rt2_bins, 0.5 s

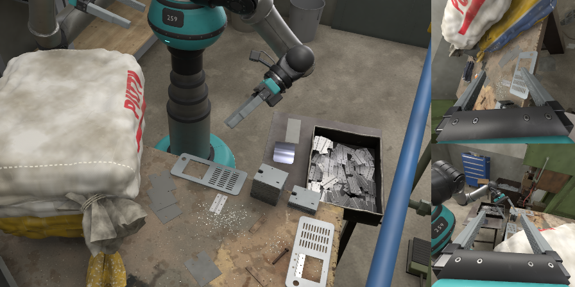R 279 1 369, -11 94 -31, 99 14 7, 80. L 313 266 158, 71 -50 -50, -69 -34 -64, 80. Camera 1036 506 859, -65 -25 -71, -38 93 2

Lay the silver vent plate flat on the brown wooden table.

0 128 128 128 128 128 128 0 140 105 108 180 139 78 0
